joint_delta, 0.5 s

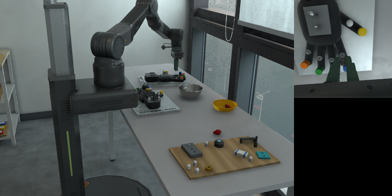R joints -48 78 36 0 66 56, 588 491 77, 0 -1 -100, 13 99 -1, 12. Torso joints 525. Base. Camera -165 -1411 637, 26 90 -35, 96 -28 0

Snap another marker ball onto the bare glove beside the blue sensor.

R501498508502488498488 B500500500
